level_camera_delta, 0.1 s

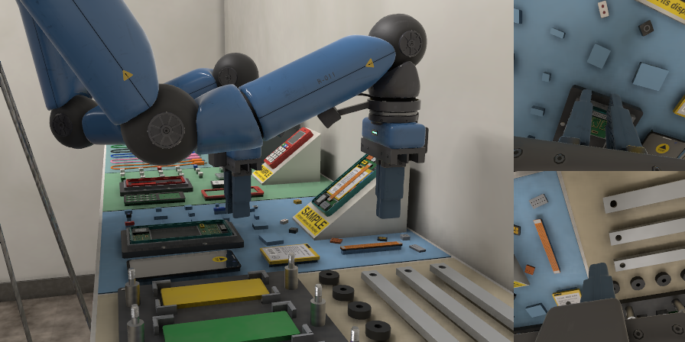R 181 225 752, 0 100 0, 23 0 -97, 0. L -34 276 930, 0 100 0, 43 0 -90, 21. Base. Camera 314, 0 22 98, 100 0 0

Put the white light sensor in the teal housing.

R500500500500500500501 L528500518500481500500 B500500500
